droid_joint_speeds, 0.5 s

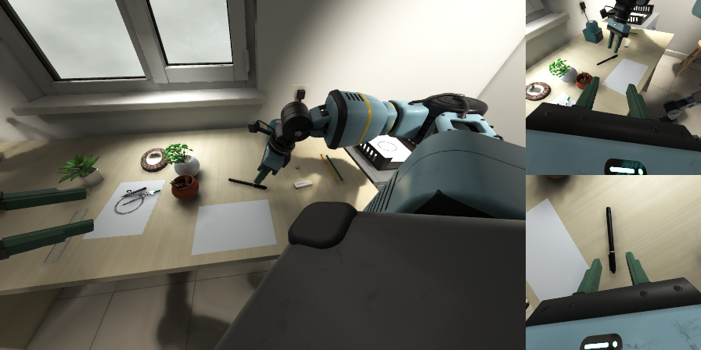R joints -49 91 81 126 -99 63 11, 468 -392 57, 40 16 -90, 46 -89 5, 43. L joints 93 16 -34 97 97 -81 127, 517 -27 218, -13 -90 -43, -91 27 -31, 48. Torso joints 276. Camera 204 -66 433, 45 -59 -67, -79 -61 0

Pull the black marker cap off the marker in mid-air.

[-0.09, 0.03, -0.15, 0.00, -0.19, -0.16, 0.31, 0.57, 0.00, 0.00, 0.00, 0.00, 0.00, 0.00, 0.00, 0.56, 0.000]
